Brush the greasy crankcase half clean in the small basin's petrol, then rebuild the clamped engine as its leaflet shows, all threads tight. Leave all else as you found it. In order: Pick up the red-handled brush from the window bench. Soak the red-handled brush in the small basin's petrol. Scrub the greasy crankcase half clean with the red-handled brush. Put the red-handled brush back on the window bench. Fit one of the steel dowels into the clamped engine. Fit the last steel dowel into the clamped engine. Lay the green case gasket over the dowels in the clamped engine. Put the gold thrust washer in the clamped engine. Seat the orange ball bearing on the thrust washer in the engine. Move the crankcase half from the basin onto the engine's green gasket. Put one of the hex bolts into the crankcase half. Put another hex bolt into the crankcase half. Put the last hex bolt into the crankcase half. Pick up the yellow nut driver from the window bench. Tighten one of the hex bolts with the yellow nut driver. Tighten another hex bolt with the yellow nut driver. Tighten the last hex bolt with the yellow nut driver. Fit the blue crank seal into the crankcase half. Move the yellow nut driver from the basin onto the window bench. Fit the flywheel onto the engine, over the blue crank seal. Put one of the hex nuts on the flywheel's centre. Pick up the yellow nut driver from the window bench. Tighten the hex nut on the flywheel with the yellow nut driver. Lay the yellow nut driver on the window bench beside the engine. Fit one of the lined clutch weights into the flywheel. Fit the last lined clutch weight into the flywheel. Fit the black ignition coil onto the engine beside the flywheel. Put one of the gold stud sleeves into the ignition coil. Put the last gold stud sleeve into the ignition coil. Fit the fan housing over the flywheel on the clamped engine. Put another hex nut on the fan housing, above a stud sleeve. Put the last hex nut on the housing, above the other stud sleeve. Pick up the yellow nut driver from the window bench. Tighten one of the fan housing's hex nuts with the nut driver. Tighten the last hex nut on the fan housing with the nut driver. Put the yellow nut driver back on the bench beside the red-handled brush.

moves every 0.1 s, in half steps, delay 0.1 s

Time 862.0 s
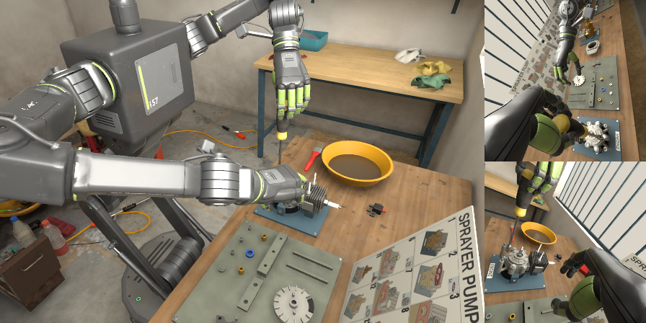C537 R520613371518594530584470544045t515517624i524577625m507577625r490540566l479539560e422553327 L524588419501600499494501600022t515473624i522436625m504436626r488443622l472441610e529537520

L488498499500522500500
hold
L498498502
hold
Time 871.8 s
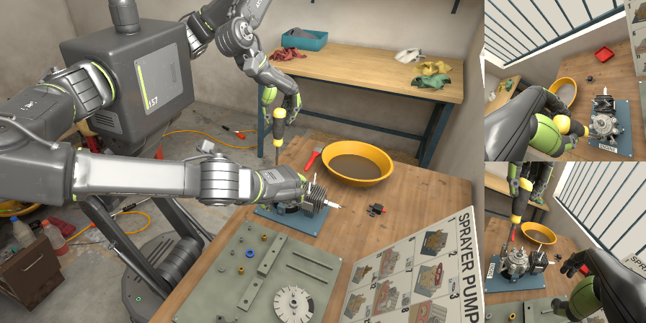C537 R519613371518594530584470544045t515517624i524577625m507577625r490540566l479539560e422553327 L523592418501600500400501497029t516478624i521435625m504433626r488439622l472436609e519519487

L496498504500600502500t500491499i500503499m500503499r500499500l500500501e533536594
L495498506500600502500t502474493i500510496m500508497l500499500
L497498506500596500500t504462485i499518492m500512496e526550583
L500498504498590500500t504461482i499523490m500513495
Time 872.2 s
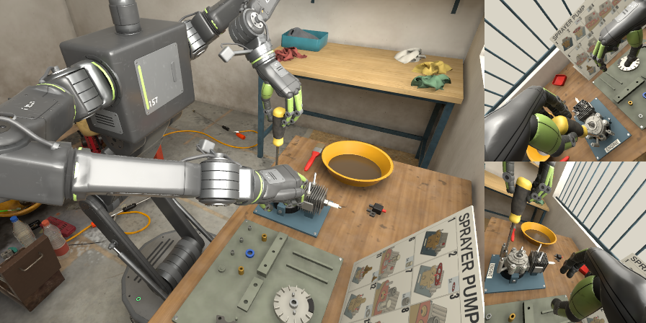C537 R519613371518594530584470544045t515517624i524577625m507577625r490540566l479539560e422553327 L522592418501600501426500567023t516474624i521437625m504434625r488441622l472438610e526526506

L500498502498582502500i499525490m500515495r500501500l500501500
L498498502500578502500r500502500l500502500
L500498502500578502500t502463483i502526489e523564514
L500496502500582502500i504527489e532594499
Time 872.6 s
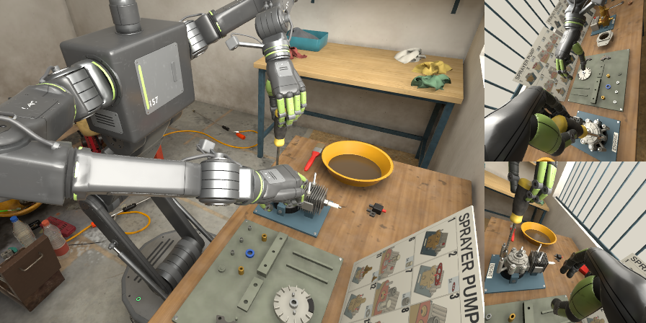C537 R520613371518594530584470544045t515517624i524577625m507577625r490540566l479539560e422553327 L522593419502600501481500598020t518471624i516436625m503435625r488441622l472439609e530537518

L500498504500588502500e532602477
L502498504500596500500
L500498504500600500500t499463483
L498498502500600500500
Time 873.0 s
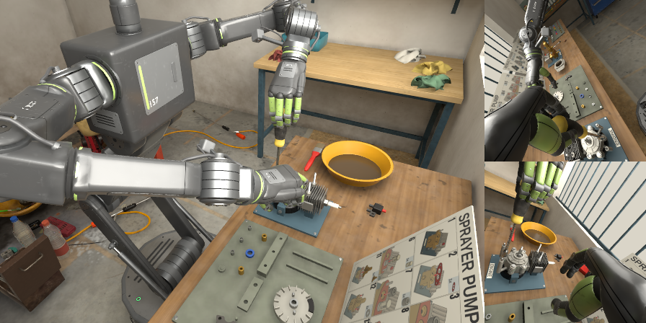C537 R520613371518594530584470544045t515517624i524577625m507577625r490540566l479539560e422553327 L522593419501600500537499593020t518471624i516437625m502436625r488442622l472440609e536555514

L498498502502600500500
L500496502502598498500t498463482i504527488e499504407
L500496502500584498500e494488421
L500498502500564498500r500505498
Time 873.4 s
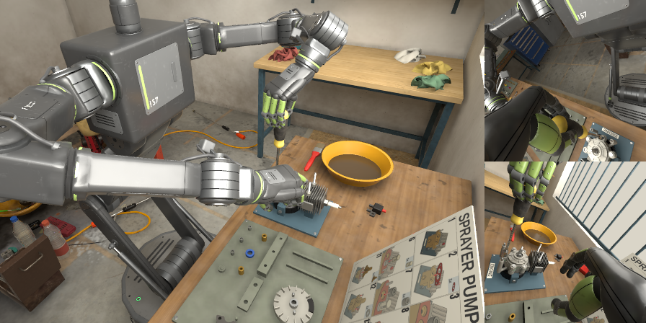C537 R519613371518594530584470544045t515517624i524577625m507577625r490540566l479539560e422553327 L522593419501600499594499533020t517471624i516437625m502435625r488442622l472440609e538560496

L500498504502536498500
hold
Lt498462483m502514494r501502499
hold
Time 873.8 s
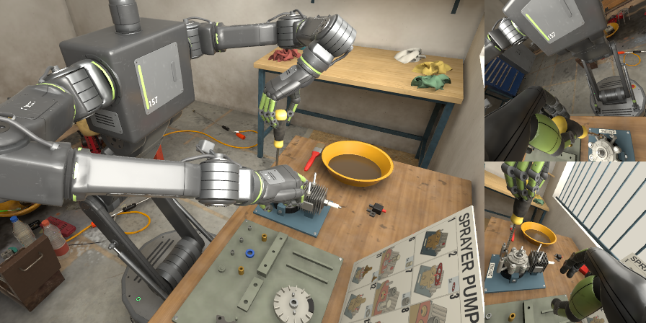C537 R519613371518594530584470544045t515517624i524577625m507577625r490540566l479539560e422553327 L522593419501600500600499503021t516472624i517437625m502435625r487443622l472440609e537559488

Lt498471489i503522491m502511495
L498498502t500489497i502507498m501504499r500501500
Lt502500500i499498500m499499500r499500500l500499500
Lt501502499i498496500m499497500r499498500l500496500
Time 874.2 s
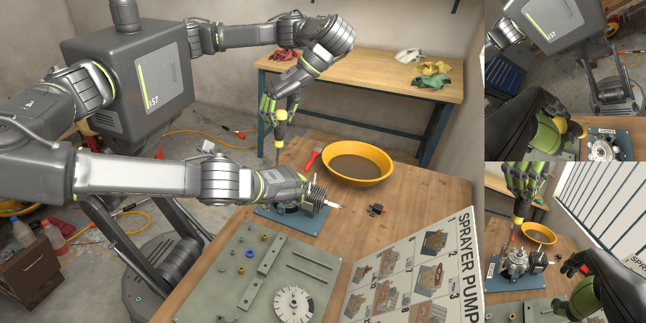C537 R520613371518594530584470544045t515517624i524577625m507577625r490540566l479539560e422553327 L523593419501600500600499503022t515473624i519438625m503435625r488442622l472440609e536559488

Lt501503499i499494500m499495500r500495500l500494500
Lt500512500i501485500m501487500r500481500l500485501
Lt499510501i502489501m501490500l500486500
Lt499506500i503494500r501489499l500488500
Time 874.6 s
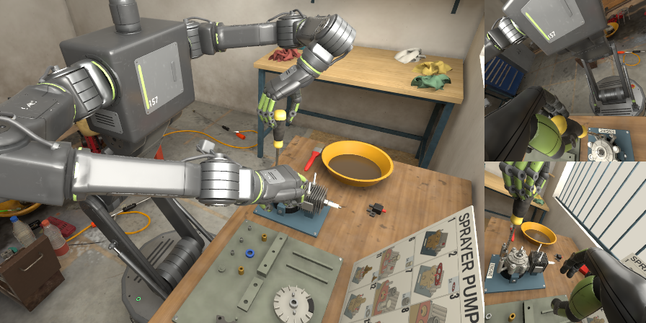C537 R519613371518594530584470544045t515517624i524577625m507577625r490540566l479539560e422553327 L522593419502600500600498503036t516479624i517429625m502428626r487434622l472432610e536559488

Lt499500500m501500500
Li502500500r500499500
hold
L500498504500494500500
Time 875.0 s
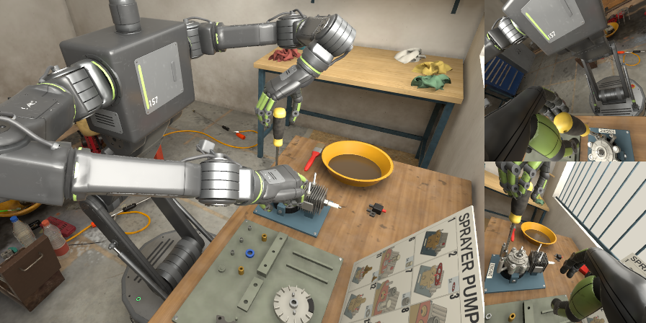C537 R519613371518594530584470544045t515517624i524577625m507577625r490540566l479539560e422553327 L523593419502600500600498503046t515484624i520423625m504423626r488423621l472420610e536559488

L498498502500484500500
L498498502498460500500e504496537
L498498502498434500500
L496498504500414500500
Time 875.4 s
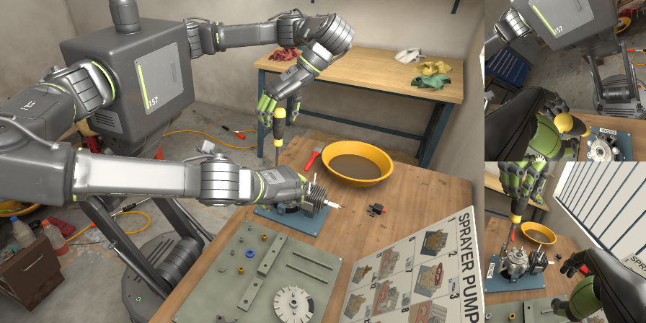C537 R520613371518594530584470544045t515517624i524577625m507577625r490540566l479539560e422553327 L522593419502600500598498519046t515484624i521423626m504423626r487422622l472420610e537559492

L496498502500404500500e498484582
L496498500498402500500
L496498500498404502500
L496496500498408502500e485456553
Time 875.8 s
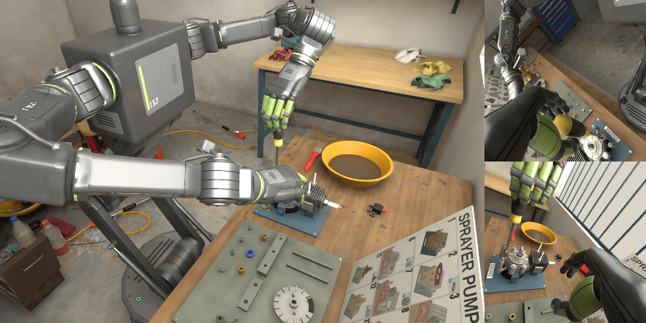C537 R519613371518594530584470544045t515517624i524577625m507577625r490540566l479539560e421554327 L522593419502600501563498577046t515484624i521423626m504423626r487422622l472420610e537555509

L496498500498412500500
L496498500498416500500e480438520
L498498500498418500500
L498496500498416500500
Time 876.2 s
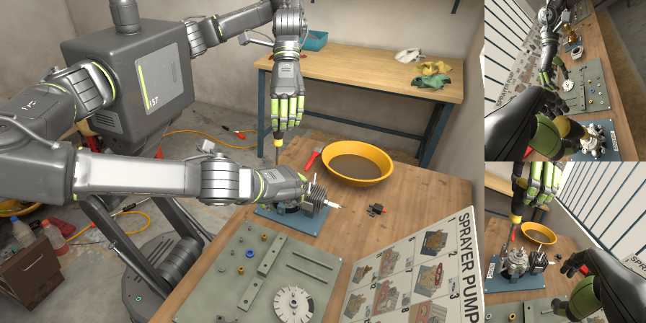C537 R519613371518594530584470544045t515517624i524577625m507577625r490540566l479539560e422553327 L522593418501600500501500600046t515484624i521423626m504423626r487422622l472420610e533544518

L498498500500416500500
L500498498500414500500
L500498498500408500500e483450428
L500498500500402498500
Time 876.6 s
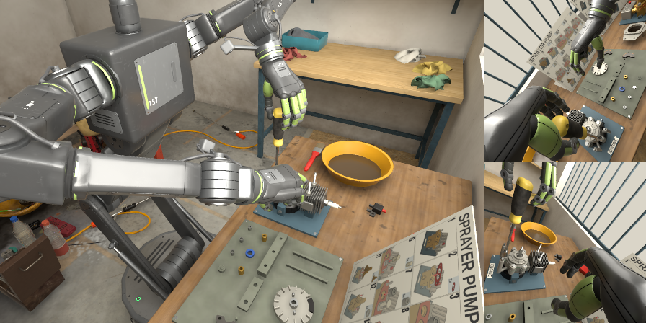C537 R520613371518594530584470544045t515517624i524577625m507577625r490540566l479539560e422553327 L522592418500600500441501581046t515484624i521423626m504423626r487422622l472420610e530533511

L500498500500400498500e474456405
L500498502500402500500
L502498502502402500500
L502498504502400500500e465482410
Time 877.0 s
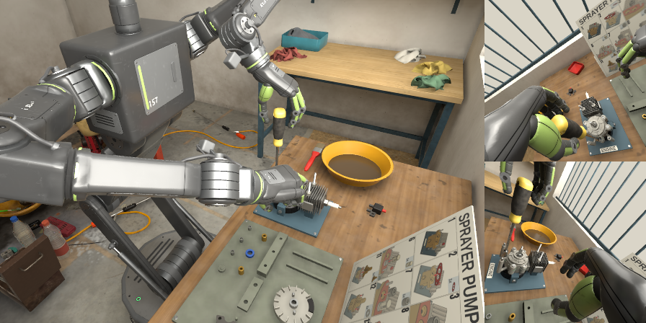C537 R519613371518594530584470544045t515517624i524577625m507577625r490540566l479539560e422553327 L522593417501600499402501519046t515484624i521423626m504423626r487422622l472420610e524524492

L500498504500400500500e460482418
L498498504500402500500
L500498504500402500500
L500498504500404500500e472502443
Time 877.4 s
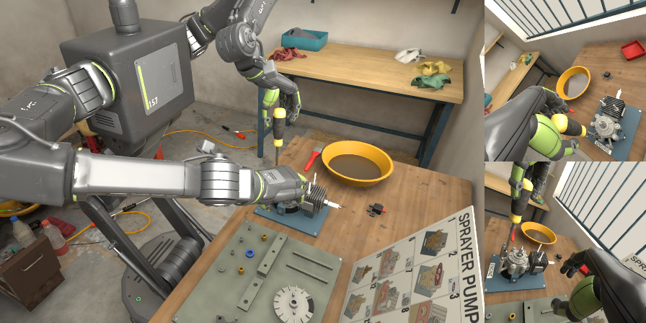C537 R519613371518594530584470544045t515517624i524577625m507577625r490540566l479539560e422553327 L522592417501600499415501447046t515484624i521423626m504423626r487422622l472420610e517521475

L500498504500420500500
L500496504500440500500
L500500504500466500500
L500500504
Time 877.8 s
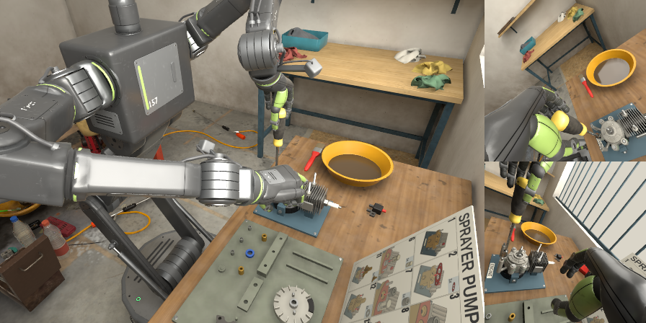C537 R519613371518594530584470544045t515517624i524577625m507577625r490540566l479539560e422553327 L523592418501600500462501408046t515484624i521423626m504423626r487422622l472420610e514523466

hold
hold
L498498504t500495500i500505500m500506500r500505500l501503500
L499498506500506500500
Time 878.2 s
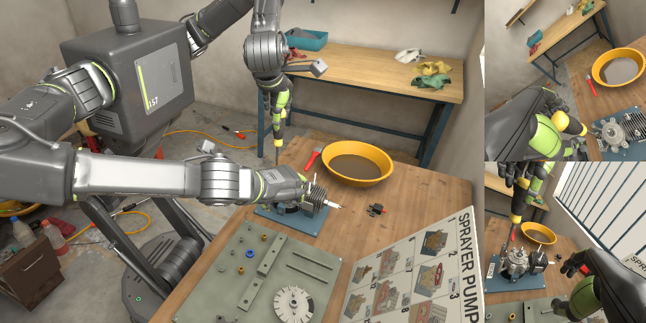C537 R519613371518594530584470544045t515517624i524577625m507577625r490540566l479539560e422553327 L523593418502600500466501406046t515484624i521423626m504423626r487422622l472420610e514523466

L499498506500534500500t500495500i500506500m500506500r500505500l500503500e491482509
L500498504500564500500t500496500i500506500m500506500r500505500l500503500e488470521
L498498504500586502500t500497500i500506500m500506500r500505500
L498498504500596502500t500497500i500506500m500506500r500505500l500503500
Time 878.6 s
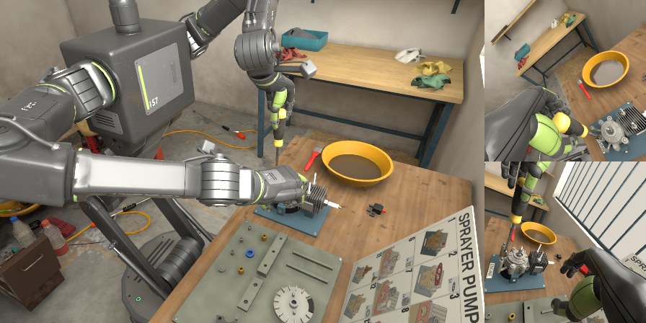C537 R520613371518594530584470544045t515517624i524577625m507577625r490540566l479539560e422553327 L523593418502600500444501417033t515478624i521430626m504431626r487429622l472424610e512520468

L498498504500598500500t500501500i500506500m500503500r500505500l500504500
L498498502500598500500t500499500i500502500r500508500l500507500
L496498502500598500500t501482496i500508498m501505498l500511500
L496500504500598502500t503466488i499515494m501508496
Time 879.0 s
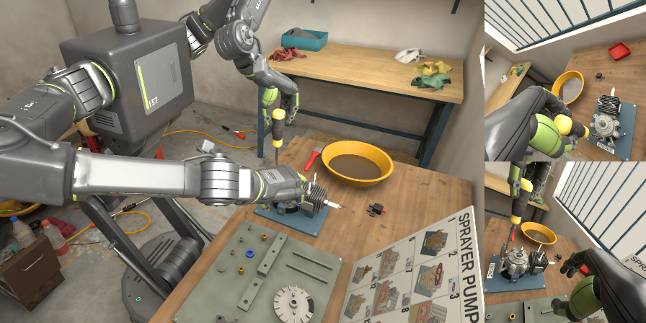C537 R519613371518594530584470544045t515517624i524577625m507577625r490540566l479539560e422553327 L523592418501600500402501478029t515479625i521435626m504435626r487436622l472429610e517517482

L496500504500598502500t504457481i499522491m501512494e533526592
L496498504500600500500t504460482m500513494
L496498504500600500500i499525490m501516494r500502500l500502500e531546594
L498498504500596502500t503462483m501516494
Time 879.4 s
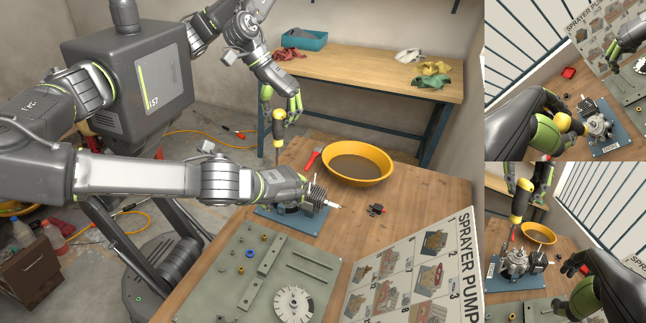C537 R519613371518594530584470544045t515517624i524577625m507577625r490540566l479539560e422553327 L522593418501600500414501552024t516473623i522434626m504434626r487440622l472438610e524523501

L499498506500590502500e521552569
L500498504498582502500
L498498502498580502500
L500498502500580502500e527572515
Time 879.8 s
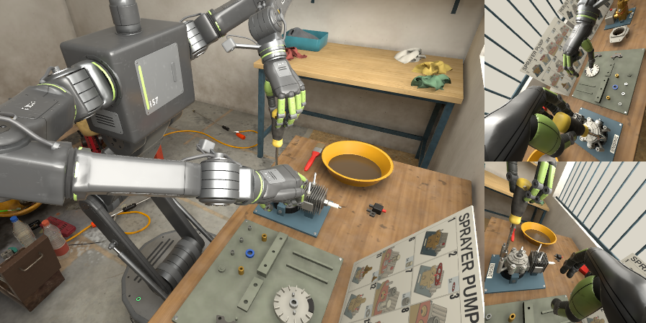C537 R520613371518594530584470544045t515517624i524577625m507577625r490540566l479539560e422553327 L522593418502600500467500594023t515473624i525436625m504433626r487442622l472440610e529534516

L502498504500580502500
L500498504500584502500t506462483m501517493
L500498504500588500500
L500498502500594500500
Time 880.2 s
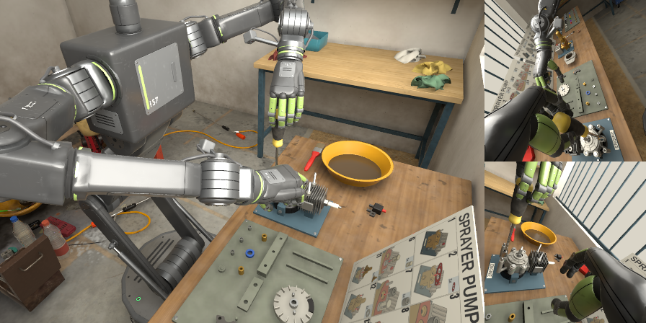C537 R520613371518594530584470544045t515517624i524577625m507577625r490540566l479539560e422553327 L522593419500600500528500596023t514473624i525436625m504433626r487442622l472440610e534548517

L498498502500598500500e514530427
L498496502500600500500
L500496502500600498500
L500498502500586498500t507462483e497506415
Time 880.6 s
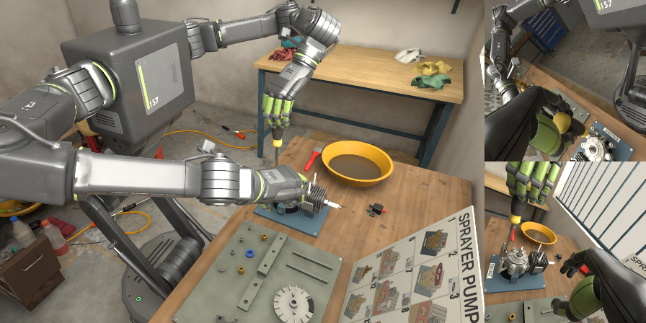C537 R520613371518594530584470544045t515517624i524577625m507577625r490540566l479539560e422553327 L522593419500600500585500552023t515473624i525436625m504433626r487442622l472440610e537556502

L500498502502568500500
L500496504502542498500
hold
Lt504467486i495521491m500515494
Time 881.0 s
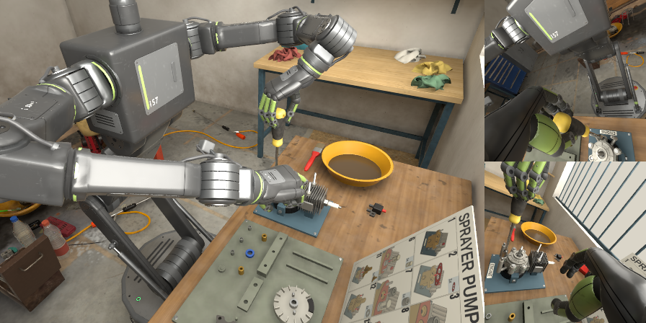C537 R519613371518594530584470544045t515517624i524577625m507577625r490540566l479539560e422553327 L522593419500600500600500503023t517473624i525436625m504434626r487442622l472440610e536557488

L500498504500500500500t503473490i495518493m500513495
hold
hold
Lt502476493i498516495m501510496
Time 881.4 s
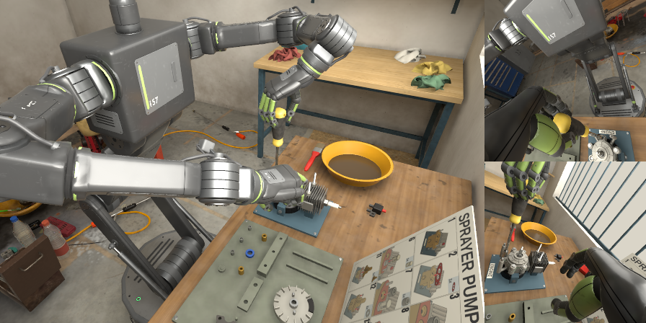C537 R519613371518594530584470544045t515517624i524577625m507577625r490540566l479539560e422553327 L522593419501600500600499502024t518473624i522435625m503435626r487442622l472440610e536557488

Lt500490498i499507499m501504499
Lt500501500i500499500m500499500r500499500l500499500
Lt500502500i501498500m500497500r500497500l500497500
Lt500504499i500496499m500495499r500495500l500495500
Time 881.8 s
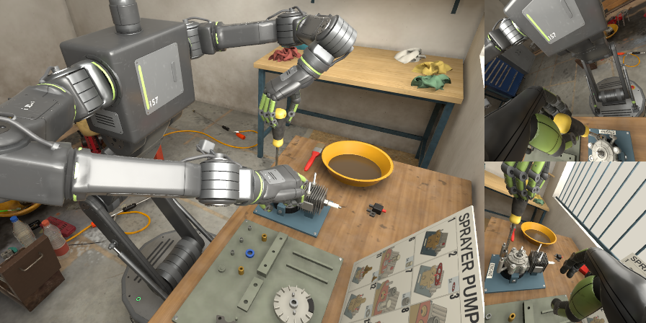C537 R519613371518594530584470544045t515517624i524577625m507577625r490540566l479539560e422553327 L522593419501600500600499502026t518475624i521434626m503434626r487442622l472439610e536557488

Lt499511499i500488499m501488499r500481500l500486500
Lt498509500r500483500
Lt498504501i500494500m501495500l501488499
Ll500493499
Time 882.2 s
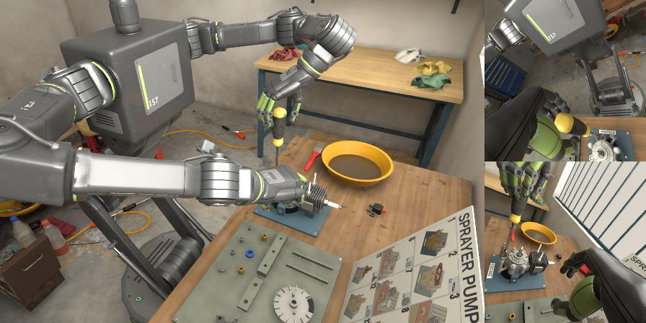C537 R519613371518594530584470544045t515517624i524577625m507577625r490540566l479539560e422553327 L522592419501600500600499502046t517484624i522423625m503423625r487425622l472427610e536557488

L498498504500494500500t499499500i499501500
L498498504500488500500l500499500
L500498504500466500500
L498498504500438500500e506496557
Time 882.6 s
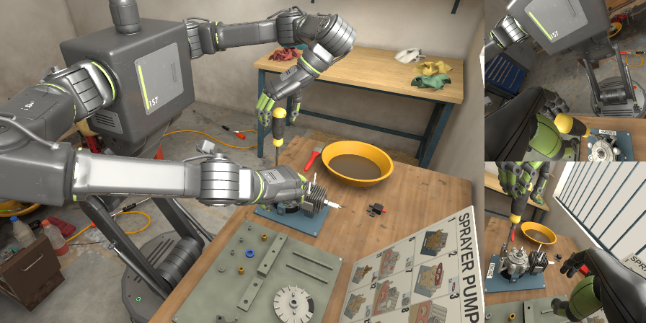C537 R519613371518594530584470544045t515517624i524577625m507577625r490540566l479539560e422553327 L522592419501600501600499507047t516484624i521423625m504422625r487422622l472420609e536557489

L498498504500418500500
L498498504498406500500e499486584
L498500504498402500500
L496498502498402500500e486468573
